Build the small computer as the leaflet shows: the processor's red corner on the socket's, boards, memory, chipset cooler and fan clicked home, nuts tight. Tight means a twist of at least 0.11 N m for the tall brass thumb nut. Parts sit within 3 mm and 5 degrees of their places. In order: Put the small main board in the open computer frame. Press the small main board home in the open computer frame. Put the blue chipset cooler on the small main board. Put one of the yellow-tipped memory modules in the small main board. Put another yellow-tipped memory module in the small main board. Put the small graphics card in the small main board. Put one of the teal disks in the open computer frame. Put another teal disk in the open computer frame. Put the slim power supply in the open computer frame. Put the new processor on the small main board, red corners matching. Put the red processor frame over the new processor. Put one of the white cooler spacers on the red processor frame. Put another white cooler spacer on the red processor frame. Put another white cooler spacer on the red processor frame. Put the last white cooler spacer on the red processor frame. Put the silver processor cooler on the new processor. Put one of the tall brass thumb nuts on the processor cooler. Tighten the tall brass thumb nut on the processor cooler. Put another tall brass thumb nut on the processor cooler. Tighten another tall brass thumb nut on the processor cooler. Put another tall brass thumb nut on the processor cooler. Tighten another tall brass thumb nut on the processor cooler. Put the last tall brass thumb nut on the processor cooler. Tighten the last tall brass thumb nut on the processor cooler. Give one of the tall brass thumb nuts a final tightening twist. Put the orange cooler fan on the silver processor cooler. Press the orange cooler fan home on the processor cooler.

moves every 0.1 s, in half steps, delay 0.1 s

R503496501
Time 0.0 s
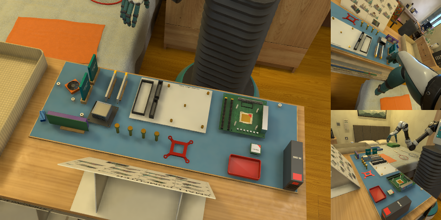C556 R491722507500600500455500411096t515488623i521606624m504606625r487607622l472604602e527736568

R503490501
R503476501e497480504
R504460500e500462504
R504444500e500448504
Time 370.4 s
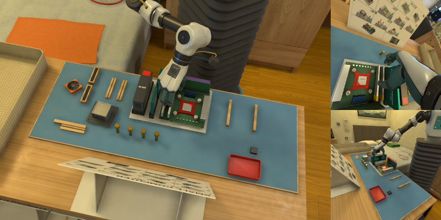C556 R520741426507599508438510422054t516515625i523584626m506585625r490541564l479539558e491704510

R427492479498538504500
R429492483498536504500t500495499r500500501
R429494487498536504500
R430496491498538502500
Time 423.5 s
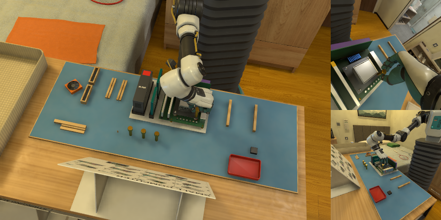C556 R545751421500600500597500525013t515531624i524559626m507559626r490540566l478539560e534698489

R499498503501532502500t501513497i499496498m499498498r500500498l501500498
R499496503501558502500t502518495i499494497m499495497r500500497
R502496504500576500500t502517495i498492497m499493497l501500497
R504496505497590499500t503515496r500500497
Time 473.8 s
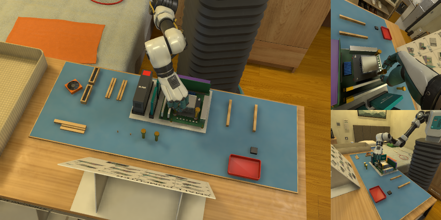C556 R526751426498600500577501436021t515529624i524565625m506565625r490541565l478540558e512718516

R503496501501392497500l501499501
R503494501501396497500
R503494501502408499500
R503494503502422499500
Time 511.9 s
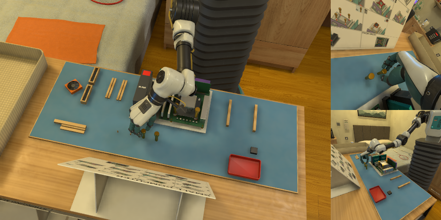C556 R498761403500600500417500445016t515532624i524562625m506562625r490541565l478539560e533707497

Ri500496500
Rt500499500i500496500m500496500
Rt500503499i499500500m500499500
Rt501508498i499499499m500499499r500500498l501501498
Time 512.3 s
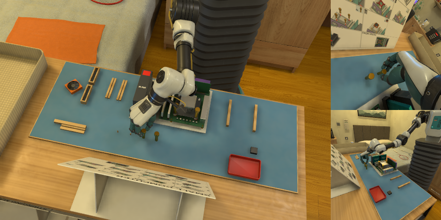C556 R498761403500600500417500445013t515532625i524559625m506559625r490541565l478539560e533707497

Rr500500497
R503488501i500496499m500497499l501500497
R503476501t500506498r500500497l501500498
R501472502r500500497l500500498
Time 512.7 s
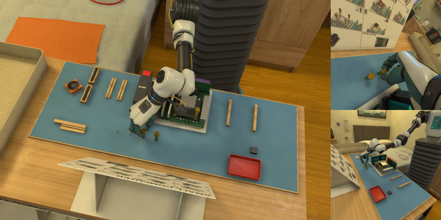C556 R498759403500600500417500445011t515534624i524561625m506560625r490541562l479539557e533707497

R500482504i499496499l500500498
R502492504r500500497l500500498
hold
Rr500501498l500501498
R503492503500498500500
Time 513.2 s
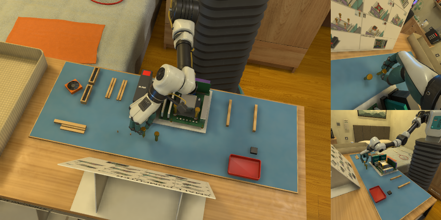C556 R498758403500600500417500445011t515534624i524560625m506560625r490540559l479540554e532707497

R508478510500488500500
R511466517500478500500r500501499l500501499
R515462522500468500500
R518466523500462500500
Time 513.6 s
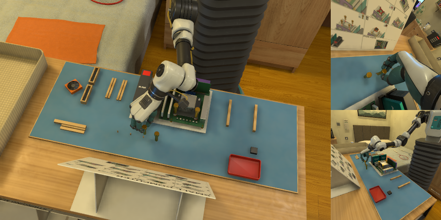C556 R500753406500600500425500434011t515534624i524560625m506560625r490542558l478541552e530712502

R518472523500460500500
R518476523500460500500
R518476523500460500500
R520478522499460498500
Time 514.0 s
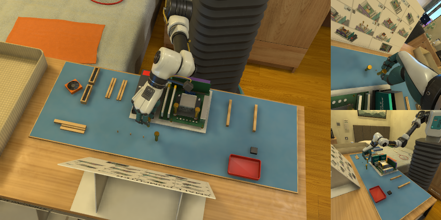C556 R503749409500600500444500417011t515534624i524560625m506560625r490542557l478541552e526717509

R518478523499458498500
R519480525500458500500
R519480525500460500500
R521482524499460498500
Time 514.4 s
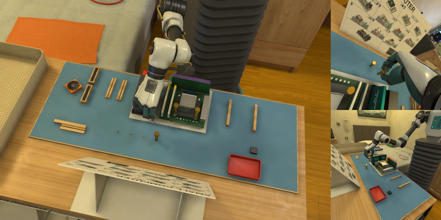C556 R506745414500600500470500404011t515534624i524560625m506560625r490542557l478541552e520719515

R518482523499460498500
R518484523500460500500
R518486523500460500500
R518484523499460498500
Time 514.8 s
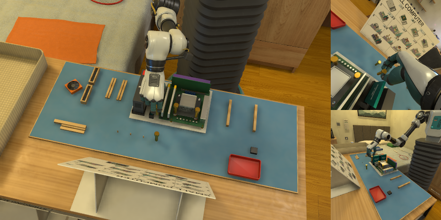C556 R510743418500600499499499400011t515534624i524560625m506560625r490542557l478541552e513720519

R518484523499460498500
R518484523500460500500
R518486523500460500500
R519488525499460498500
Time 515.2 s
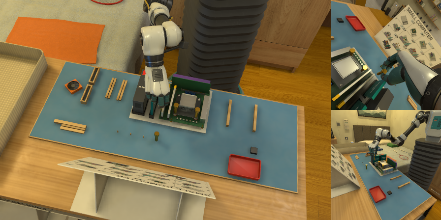C556 R513740423500600499527499404011t515534624i524560625m506560625r490542557l478541552e506718521

R518490523499460498500
R520490522500460500500
R520488522500460500500
R520488522500460500500
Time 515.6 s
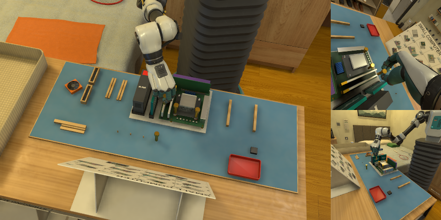C556 R517739427500600499553499415011t515534624i524560625m506560625r490542557l478541552e501716522

R518490523499460498500
R518492523501460497500t501506499m500496498
R518494523502462499500
R520494522500460500500
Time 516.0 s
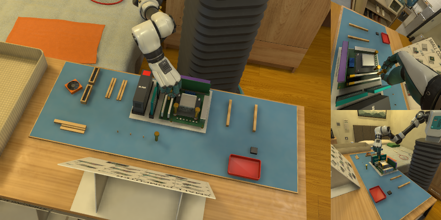C556 R520738431501600499575499434011t515534624i524560625m506559625r490542557l478541552e499713521

R521496524500460500500
R518496523500460500500
R518498523502460499500
R518500523502460499500
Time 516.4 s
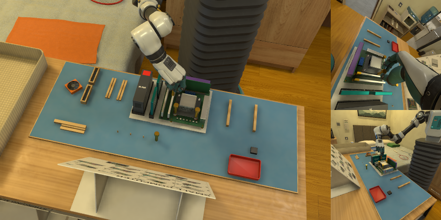C556 R523737436501600499590499457011t515534625i524560625m506559625r490542557l478541552e499712519

R520504522500460500500
R520506522499460498500
R520512522499460498500
R518518523500460500500
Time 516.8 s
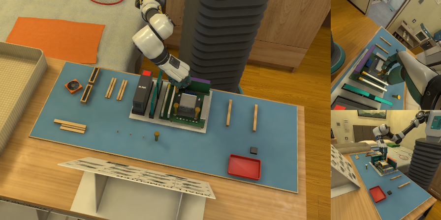C556 R527739440502600500599498485011t515534625i524560625m506559625r490542557l478541552e503713516

R517532521500464500500
R516540517502472499500
R509534511503484501500
R504518505501492502500
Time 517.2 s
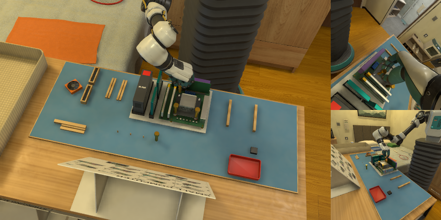C556 R530747444503600501600497508011t515534625i524560625m506559625r490542557l478541552e509715515

hold
R502500504
hold
hold
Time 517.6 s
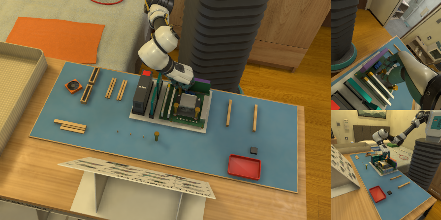C556 R530749444502600501599498510011t515534625i524560625m506559625r490542557l478541552e509715515

hold
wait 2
R503496501502500504500
R504500498506500510500
R506502498507500512500
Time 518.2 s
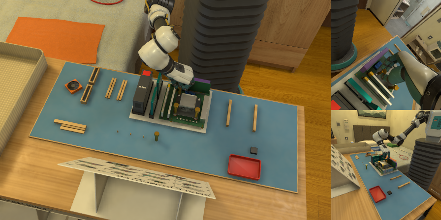C556 R530749444499600503599501510011t515534625i524560625m506559625r490542557l478541552e511716514

R504504500
R503506501
R502506504
R502504504
